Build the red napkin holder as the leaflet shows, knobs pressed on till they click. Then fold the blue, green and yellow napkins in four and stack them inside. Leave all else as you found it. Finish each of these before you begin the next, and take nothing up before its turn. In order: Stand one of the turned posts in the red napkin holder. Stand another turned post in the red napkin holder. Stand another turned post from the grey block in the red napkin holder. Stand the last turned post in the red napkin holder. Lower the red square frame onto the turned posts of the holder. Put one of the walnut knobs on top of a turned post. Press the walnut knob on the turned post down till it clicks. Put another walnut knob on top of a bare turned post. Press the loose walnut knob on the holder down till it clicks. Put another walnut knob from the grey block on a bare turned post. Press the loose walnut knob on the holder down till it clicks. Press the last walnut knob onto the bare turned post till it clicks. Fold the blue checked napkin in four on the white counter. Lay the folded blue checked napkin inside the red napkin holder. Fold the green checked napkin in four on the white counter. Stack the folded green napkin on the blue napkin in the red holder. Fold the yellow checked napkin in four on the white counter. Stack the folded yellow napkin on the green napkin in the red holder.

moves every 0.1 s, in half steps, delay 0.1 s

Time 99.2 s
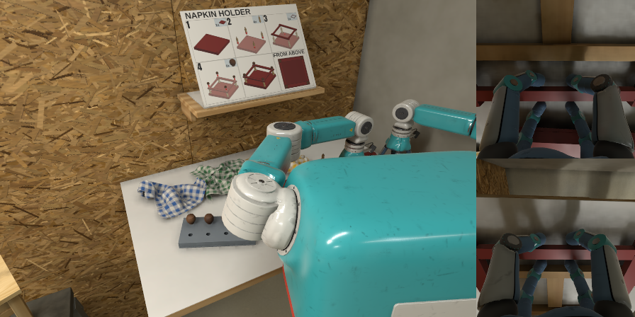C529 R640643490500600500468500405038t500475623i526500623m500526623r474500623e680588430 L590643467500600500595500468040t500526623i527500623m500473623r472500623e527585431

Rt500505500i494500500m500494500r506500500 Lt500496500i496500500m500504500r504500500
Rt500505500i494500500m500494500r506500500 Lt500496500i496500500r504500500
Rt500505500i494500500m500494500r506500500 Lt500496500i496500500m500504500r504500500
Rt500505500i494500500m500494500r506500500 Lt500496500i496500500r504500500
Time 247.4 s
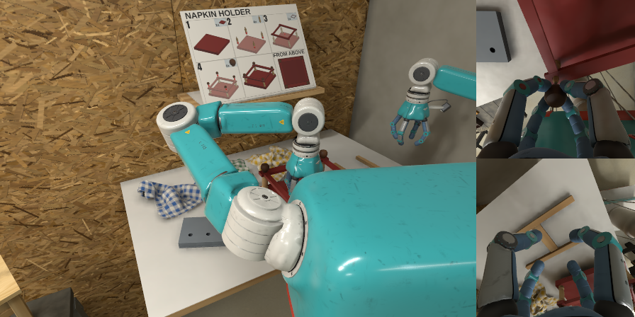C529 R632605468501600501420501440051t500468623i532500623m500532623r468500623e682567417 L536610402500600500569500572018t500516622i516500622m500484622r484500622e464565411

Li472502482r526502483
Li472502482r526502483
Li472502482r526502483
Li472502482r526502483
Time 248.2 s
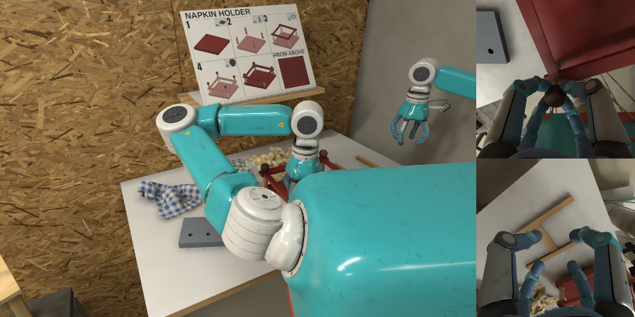C529 R632605468501600501420501440051t500468623i532500623m500532623r468500623e682567417 L536611402500600500569500572018t500516622i516500622m500484622r484500622e464565411

L500506497i472502482r526502483
L500506497i472502482r526502483
L500504497i472502482r526502484
L500504497i472502482r526502484
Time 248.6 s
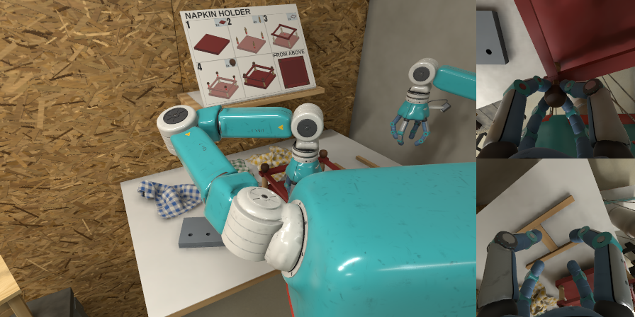C529 R632605468501600501420501440051t500468623i532500623m500532623r468500623e682567417 L536613401500600500569500572018t500516622i516500622m500484622r484500622e464566411

L501504499i472502482r526502484
L501504499i473502482r526502484
L501504499i473502482r526502483
L500504497i473502482r526502483
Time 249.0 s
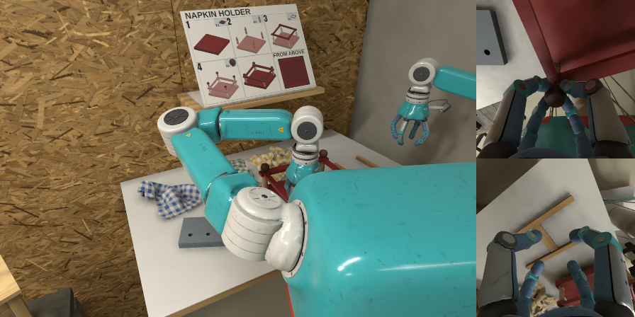C529 R632605468501600501420501440051t500468623i532500623m500532623r468500623e682567417 L536614402500600500569500572018t500516622i516500622m500484622r484500622e464567412

L500504497i473502482r526502483
L500504497i473502482r526502483
L500506497i473502482m500531477r526502483
L501506499i473502482r526502483
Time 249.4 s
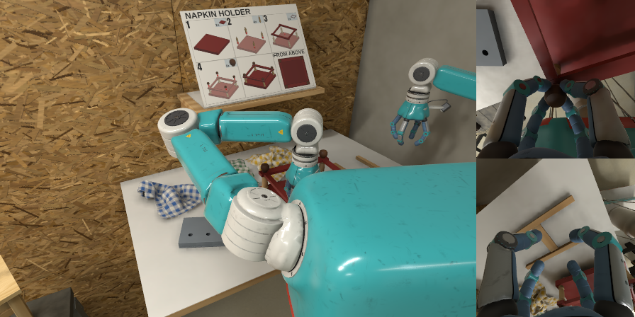C529 R632605468501600501420501440051t500468623i532500623m500532623r468500623e682567417 L536616401500600500569500572018t500516622i516500622m500484622r484500622e464568412

L501504499i473502482r526502483
Li472502482r526502483
L500498497t500477484i468502477m500535472r531502478
Li468502477r531502478
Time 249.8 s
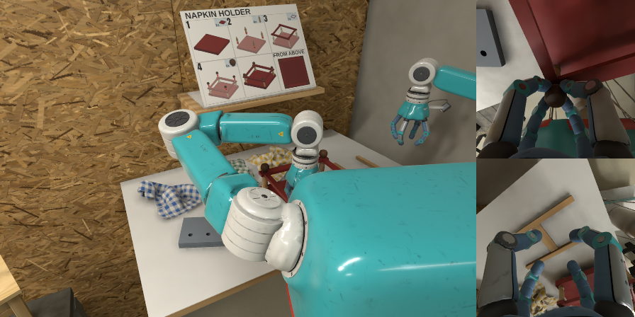C529 R632605468501600501420501440051t500468623i532500623m500532623r468500623e682567417 L536617401500600500569500572018t500516622i516500622m500484622r484500622e464569412

Li468502477r531502478
Lt500477485i468502477r531502478
Li468502477r530502478
Li468502477r530502478
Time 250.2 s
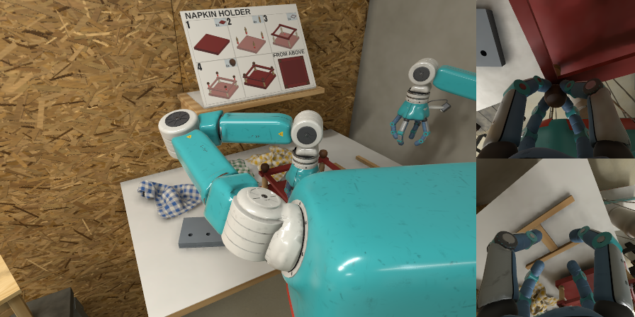C529 R632605468501600501420501440051t500468623i532500623m500532623r468500623e682567417 L536617401500600500569500572018t500516622i516500622m500484622r484500622e464569412

Lt500470476i460502463m500542457r539502464
Lt500467472i457501456m500544450r542501458
Lt500467471i457501455m500544449r542501457
Li457501455r542501457
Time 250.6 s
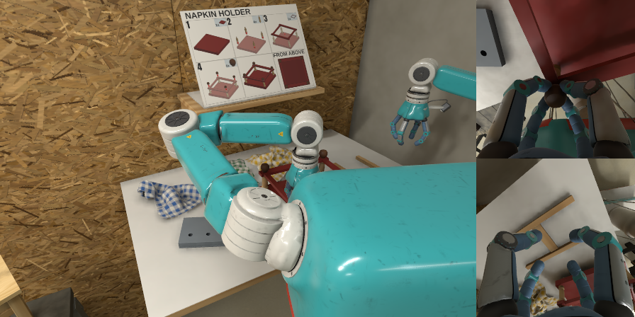C529 R632605468501600501420501440051t500468623i532500623m500532623r468500623e682567417 L536617401500600500569500572018t500516621i516500622m500485622r485500622e464569412

Li457501455r542501457
Li457501455r542502457
Li457501455r542502457
Li457501455r542502457
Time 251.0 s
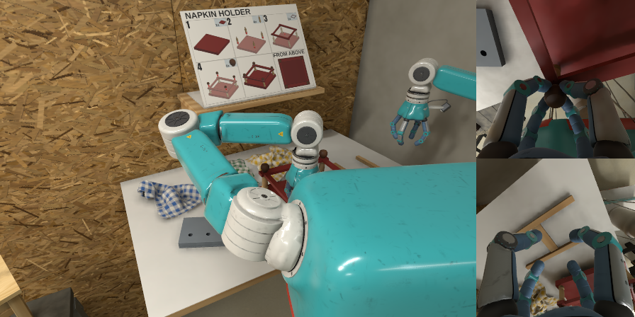C529 R632605468501600501420501440051t500468623i532500623m500532623r468500623e682567417 L536617401500600500569500572017t500515621i516500622m500485622r485500621e464569412

Li457501455r542502457
Li457501455r542502457
L500498497i457501455r542502457
Li457501455r542502457
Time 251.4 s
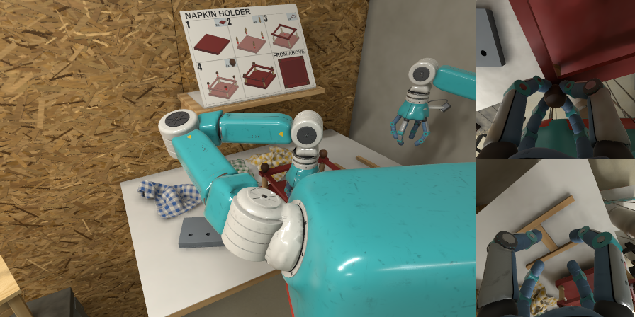C529 R632605468501600501420501440051t500468623i532500623m500532623r468500623e682567417 L536617401500600500569500572017t500515621i516500622m500485622r485500621e464569412

Li457501455r542502457
Li457501455r542502457
Li457501455r542502457
L500502497i457501455r542502457
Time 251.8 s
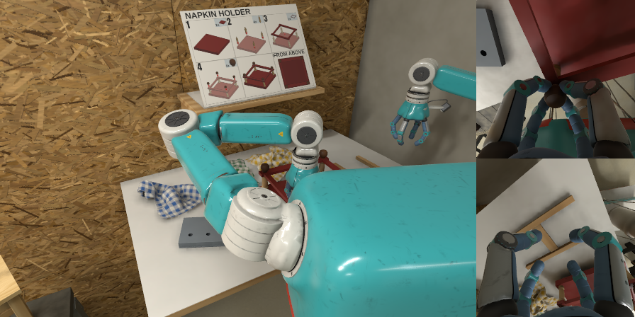C529 R632605468501600501420501440051t500468623i532500623m500532623r468500623e682567417 L536617401500600500569500572017t500515621i516500622m500485622r485500621e464569412

L500508497i457501455r542502457
L500510497i457501456m500544449r542502457
L500512497i457501456r542502457
L500514497t500468472i457501456r542502457
